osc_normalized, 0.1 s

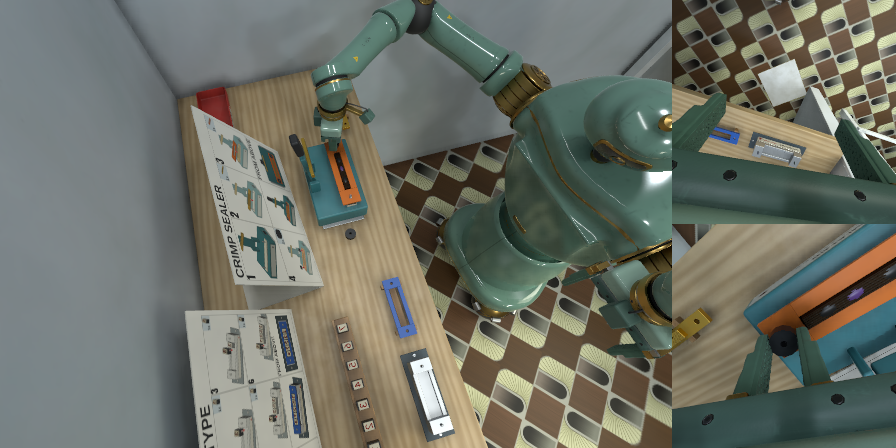R 601 -362 96, 0 0 -100, 48 88 0, 26. L 381 239 277, 0 0 -100, 0 100 0, 110. Base. Camera 794 150 876, -13 -35 -93, -92 38 -2

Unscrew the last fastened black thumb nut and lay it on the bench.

[-0.004, -0.001, 0.000, 0.000, 0.001, 0.006, 0.24, 0.000, 0.000, 0.000, 0.000, 0.000, 0.000, -1.00, 0.000, 0.000, 0.000]
